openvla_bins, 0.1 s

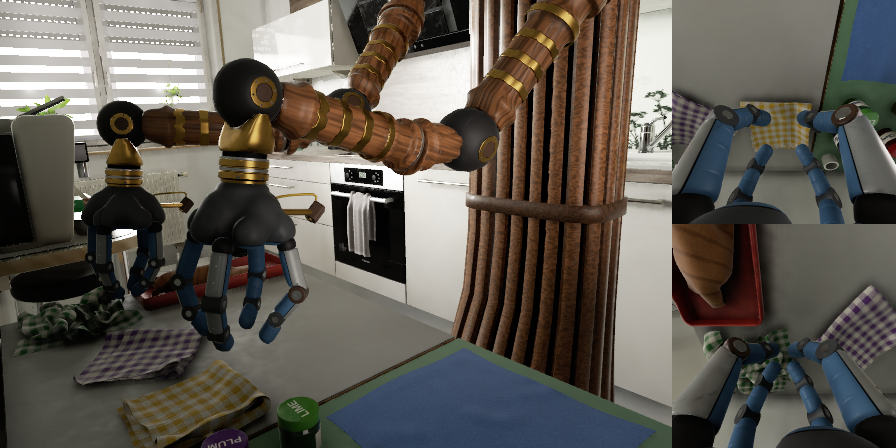R -377 110 820, -5 99 14, -14 13 -98, 23, tips 0 -22 179, 21 0 179, 0 20 179, -21 0 179. L -125 127 574, -7 99 12, 99 9 -13, 58, tips 0 39 179, 39 0 178, 0 -39 178, -39 0 178. Base. Camera 1100, -5 -97 -22

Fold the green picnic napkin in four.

127 131 127 129 128 126 19 128 129 128 126 128 128 128 127 128 130 128 128 137 122 130 127 128 130 71 128 135 131 137 128 132 128 119 132 120 128 132 128 128 128
